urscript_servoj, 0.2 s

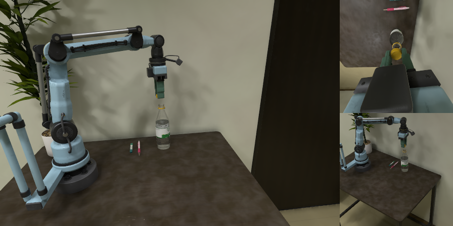R joints -27 8 86 0 90 -163, 341 176 261, 0 0 -100, -17 98 0, 30. Camera 311 -639 494, 8 93 -37, 99 -10 -4
servoj([-0.4766, 0.1365, 1.5007, 0.0015, 1.5708, -2.8402])
rq_move(173)

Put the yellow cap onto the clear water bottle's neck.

servoj([-0.4756, 0.1432, 1.5239, 0.0013, 1.5710, -2.8410])
rq_move(255)
